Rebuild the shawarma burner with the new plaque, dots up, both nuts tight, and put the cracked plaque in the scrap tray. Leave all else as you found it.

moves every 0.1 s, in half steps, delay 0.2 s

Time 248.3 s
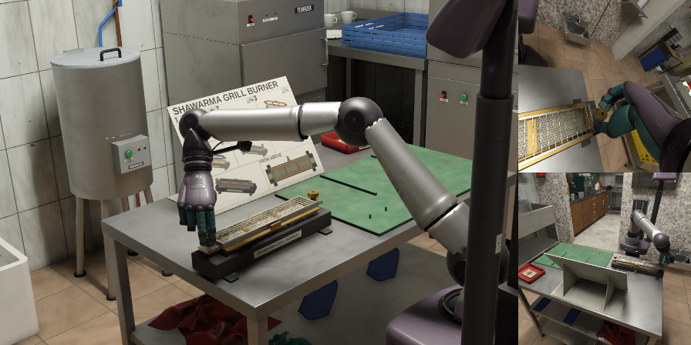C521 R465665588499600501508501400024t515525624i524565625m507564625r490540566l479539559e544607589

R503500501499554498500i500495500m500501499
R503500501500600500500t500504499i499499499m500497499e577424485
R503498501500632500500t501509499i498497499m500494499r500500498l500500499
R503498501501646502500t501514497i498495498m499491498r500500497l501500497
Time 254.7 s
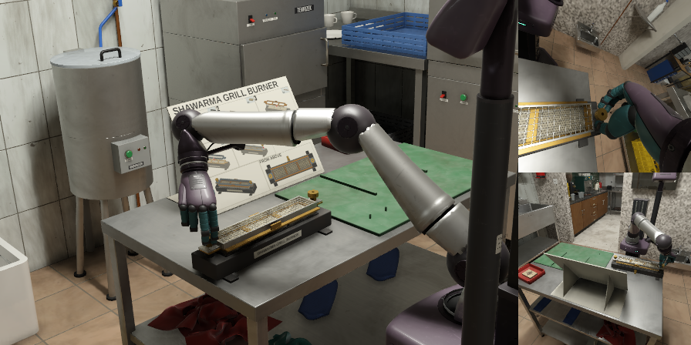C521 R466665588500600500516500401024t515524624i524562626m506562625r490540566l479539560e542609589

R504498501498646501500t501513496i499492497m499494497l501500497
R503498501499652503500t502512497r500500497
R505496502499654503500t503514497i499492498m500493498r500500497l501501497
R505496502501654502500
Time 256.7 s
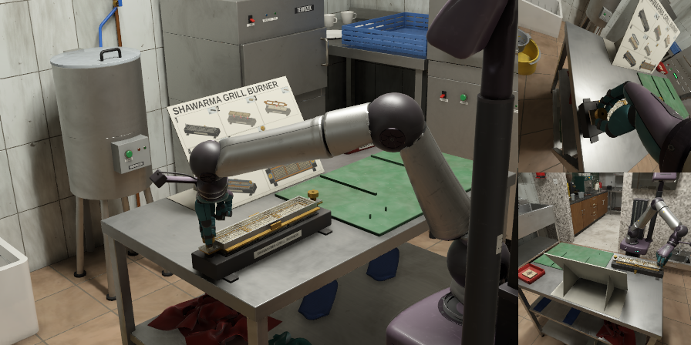C521 R466665589500600500503500600018t515528624i525561626m507561625r490542556l478541551e550592534

R502498495502580499500t503511497i498494498m499495498r500501500
R502496495500550500500t501503499i499498499m500498499r500501500
R501496497500532500500t500499500i500501500m500501500r500499500
R501498497498520501500t500496500i500502500m501503500r500499500
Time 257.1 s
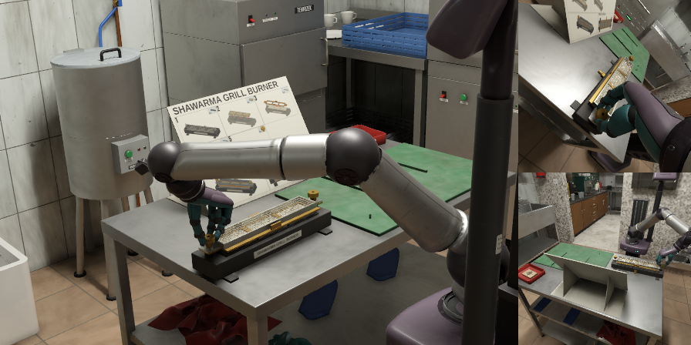C521 R466665589500600501564500577018t514528624i524560626m506561625r490542556l478541551e533605535

R502498499t500495500i500504500m500504500
Rt501495500i500509499m500508499r500499504l500500503
R504498499500502500500t501499500i499509499l500499503
Ri499505500m500503500r500499507l501498506
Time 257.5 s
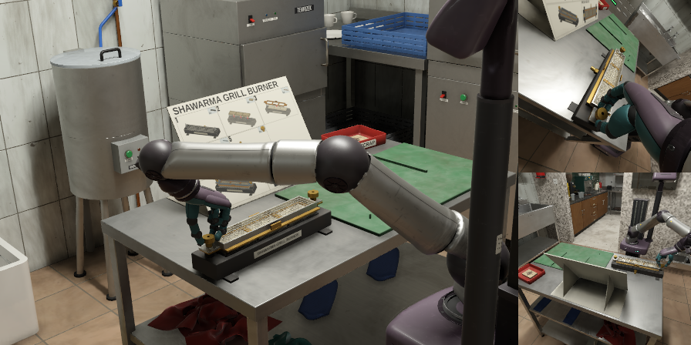C521 R466665588500600501574500567025t514524624i524564626m507565626r490542556l478541551e530608537

Ri499500500
Ri500498500r500500504l500500503
R503498501500492500500r500500502l500500502
R503498501500454500500r500500502
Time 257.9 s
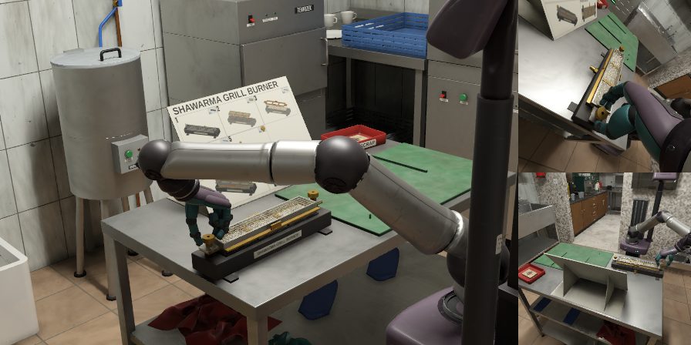C521 R466665588500600501575500566033t515523624i523571625m507570625r490540563l479539557e530608537

R503498501500410500500
R504498499500372500500
R504498499500354500500l500500501
R503498497502346499500
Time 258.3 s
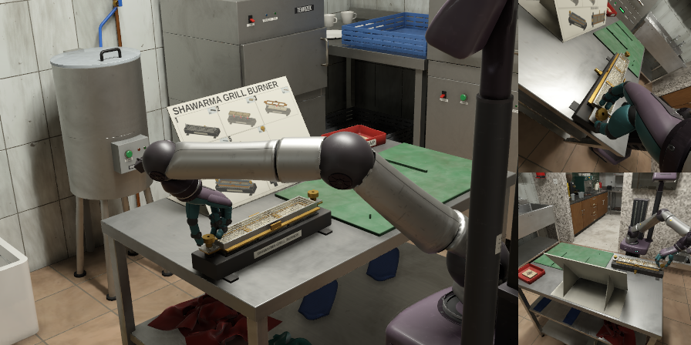C521 R465665589500600500562500578032t515523624i524570625m507570625r490540566l479539559e534605535

R503498497502344499500
R502498495503348501500
R502498495501352502500
R503498497501366504500
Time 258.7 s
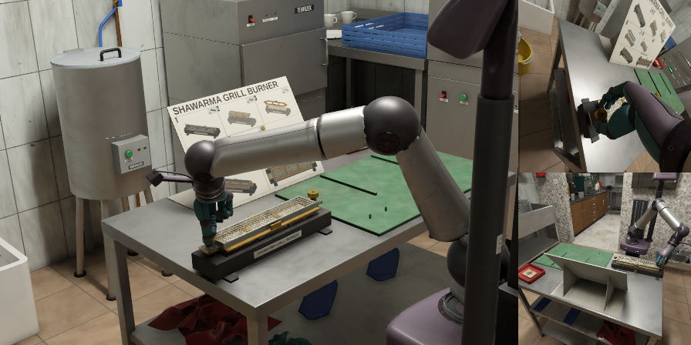C521 R466665589501600499489501599032t515523624i524570625m507570625r490540566l478539560e553590535

R503496497501378504500
R502496499501390504500
R503494501501396504500
R501494504501398504500
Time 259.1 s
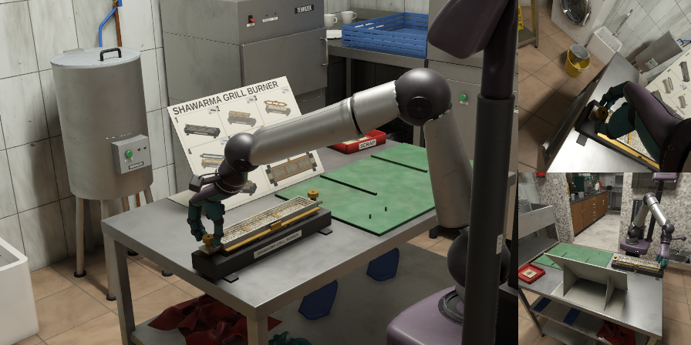C521 R466666588502600499425502566032t515523624i524570625m507570625r490540566l478539560e567582547

R501494504501398504500
R501494504499392504500
R501494502499382503500
R500494500497370503500t499500500e462538601
